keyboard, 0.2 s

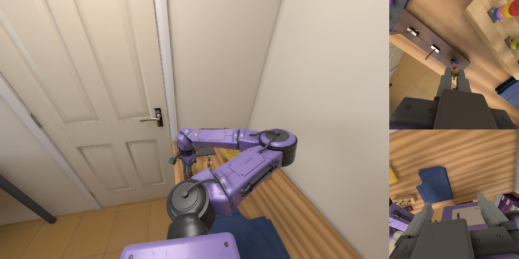R 299 139 -11, 0 100 0, 10 0 -99, 94. L -38 547 457, 0 100 0, 63 0 -78, 15. Base. Head 84 33. Camera 635, 0 55 84, 100 0 0

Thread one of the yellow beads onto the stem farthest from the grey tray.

L> f7 x5
